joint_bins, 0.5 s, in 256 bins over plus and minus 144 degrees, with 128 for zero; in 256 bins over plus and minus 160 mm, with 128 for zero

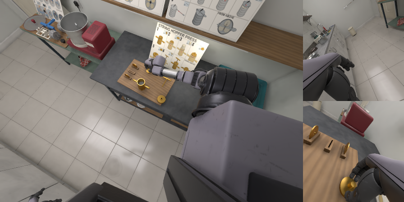R joints -9 35 75 16 -36 35, 395 -581 40, 0 0 -100, 87 -50 0, 32, tips 15 23 125, 22 69 126, 5 69 126, -11 40 66, -27 38 60. L joints 21 20 75 22 -60 -6, 593 425 151, 0 0 -100, -100 0 0, 96, tips 15 12 123, 26 -105 124, 5 -106 125, -16 -106 122, -40 -102 103. Torso joints 607. Base. Camera 178 -49 892, 11 -29 -95, -94 -34 0

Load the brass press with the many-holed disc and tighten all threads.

128 128 128 128 128 128 48 128 133 128 127 121 128 128 122 128 128 128 128 128 128 128 128 128 128 128 128 128 255 128 128 128 128 128 128 128 128 128 128 128 128 128 128 128 128 128 128 128
